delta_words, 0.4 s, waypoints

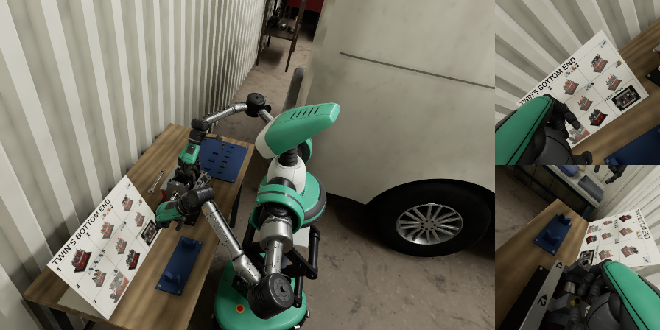R -122 930 1027, 0 100 1, -31 1 -95, 8, tips 18 30 106, 18 63 108, 6 43 74, -10 40 65, -21 39 60. L -140 830 646, 0 100 -1, 97 0 -24, 22, tips 15 -21 124, 15 -72 125, 6 -43 74, -10 -40 66, -21 -39 60. Base. Camera 1112, 9 63 77, 99 -14 0

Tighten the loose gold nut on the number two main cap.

R right 1 down 3 near 3 ccw 53 tipright 1 close 1t499500500i500500500m500500500r500500500l500500500 L near 1t500500500i500500500m500500499r500500500l500500500 B500500500
